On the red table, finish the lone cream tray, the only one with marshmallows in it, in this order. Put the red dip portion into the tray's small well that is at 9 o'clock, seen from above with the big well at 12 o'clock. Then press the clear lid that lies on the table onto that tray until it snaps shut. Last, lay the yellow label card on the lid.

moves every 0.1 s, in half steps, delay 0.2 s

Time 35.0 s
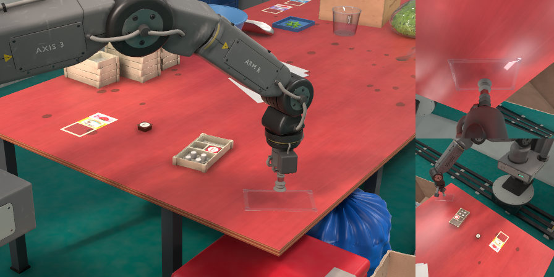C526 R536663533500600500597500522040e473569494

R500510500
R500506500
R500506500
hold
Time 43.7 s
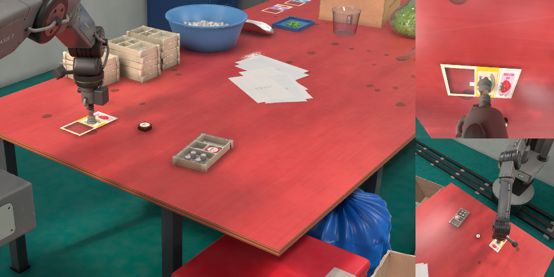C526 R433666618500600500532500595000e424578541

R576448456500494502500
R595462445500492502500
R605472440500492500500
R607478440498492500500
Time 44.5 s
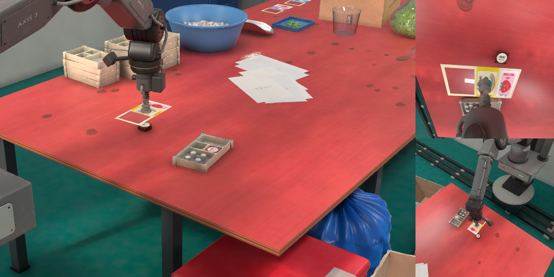C526 R470651597500600500523500597000e446559526

R597500445500494500500
R583502452500494498500
R560504465
R539508478500498500500
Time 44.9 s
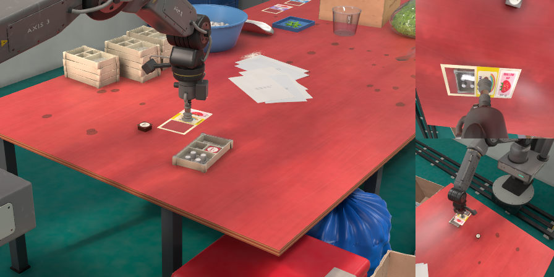C526 R493650585500600500517500598000e456559517

R521510489
R506508498
hold
R498502500
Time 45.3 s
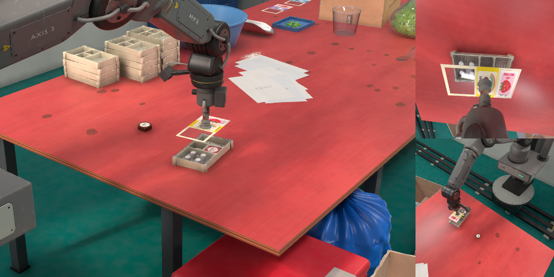C526 R500651580500600500516500599000e460562514

hold
R500500500
hold
hold
R500510500
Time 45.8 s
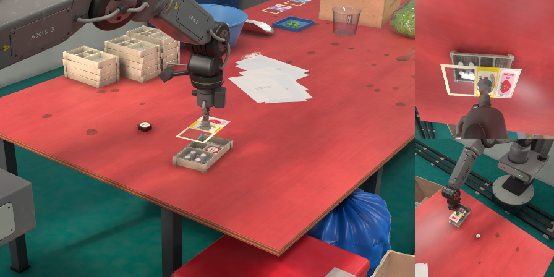C526 R500652580500600500516500599000e460562514

R500522500500498500500
R500532500
R500536500
R500536500
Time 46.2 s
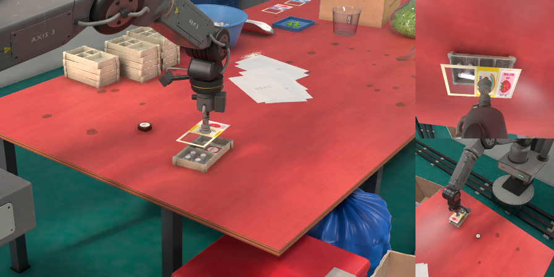C526 R500655580500600500515500599000e460564514

R500528500
R500520498
R500510500500500500530
R500504500
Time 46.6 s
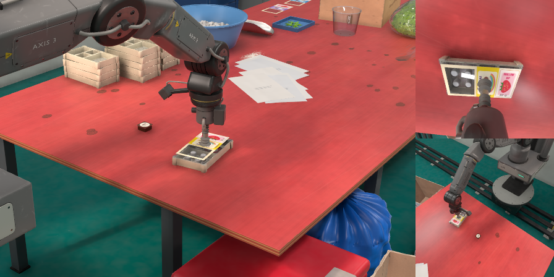C526 R500662580500600500515500599000e460570515

R500502500
hold
hold
hold
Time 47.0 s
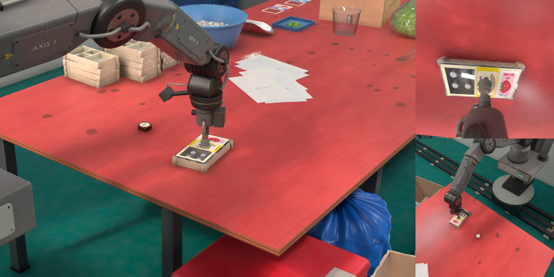C526 R500663580500600500515500599040e460570516

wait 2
R500488500
R500472498
R498446494
R494424492
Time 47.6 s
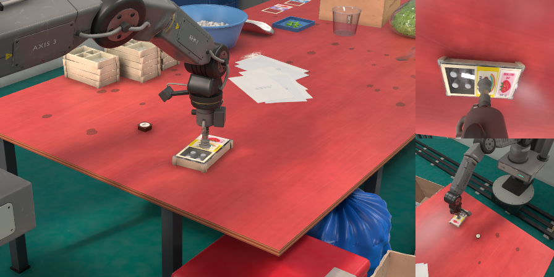C526 R500662580500600500515500599040e460570515

R491412485
R487414479
R489430479
R491452485
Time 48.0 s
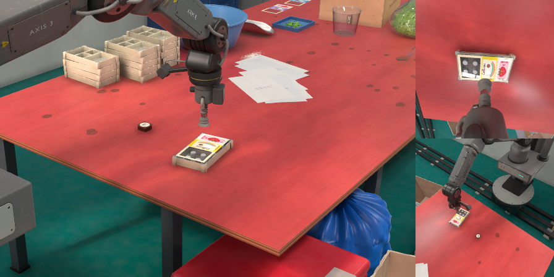C526 R499647578500600500515500599040e459556511

R494476492
hold
hold
hold
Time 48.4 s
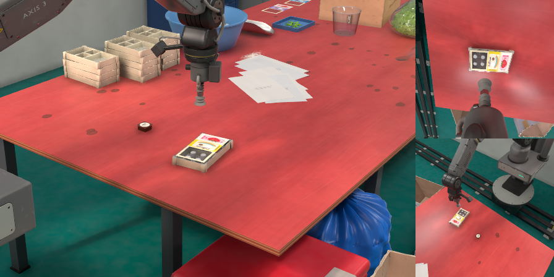C526 R497635575500600500515500599040e458547507

hold
hold
hold
hold
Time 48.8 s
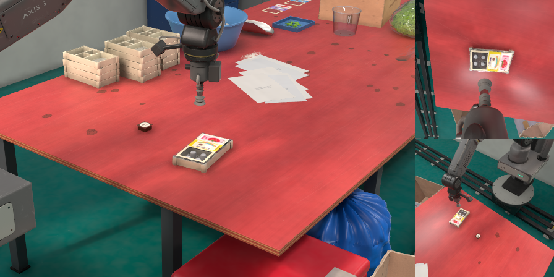C526 R497635575500600500515500599040e458547507

hold
hold
hold
hold
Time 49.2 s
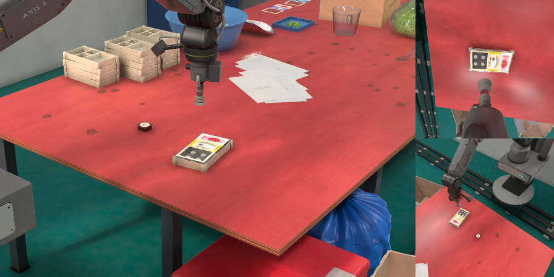C526 R497635575500600500515500599040e458547507

done
